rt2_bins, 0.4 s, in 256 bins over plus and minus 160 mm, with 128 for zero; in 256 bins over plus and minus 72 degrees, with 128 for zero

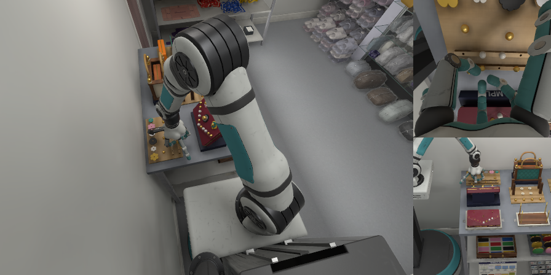R 460 226 44, 0 0 -100, 63 -78 0, 19, tips 0 -18 133, 112 -37 129, 10 14 133, -11 14 133, -113 -37 129. Base. Head -12 60. Camera 7 175 824, 49 -10 -87, -21 -98 0

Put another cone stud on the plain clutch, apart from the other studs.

0 128 128 118 128 128 128 224 128 128 128 128 128 128 128 128 128 128 128 128 128 128 128 128 128 128 128 128
